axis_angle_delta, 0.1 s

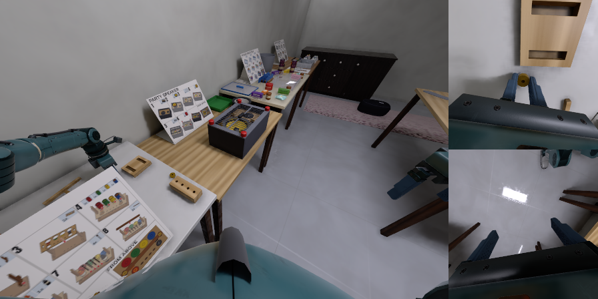R 325 -462 240, 0 0 -100, 0 100 0, 110. L 527 521 23, 1 0 -100, -61 -79 0, 23. Base. Camera 113 4 563, 74 3 -67, 4 -100 0

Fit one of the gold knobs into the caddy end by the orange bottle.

right position: 0.0 0.0 0.0
left position: 0.7 -1.7 3.8; rotation: 0.41 -0.65 0.64 0.1; gripper: 0.0
base: 0.0 0.0 0.0
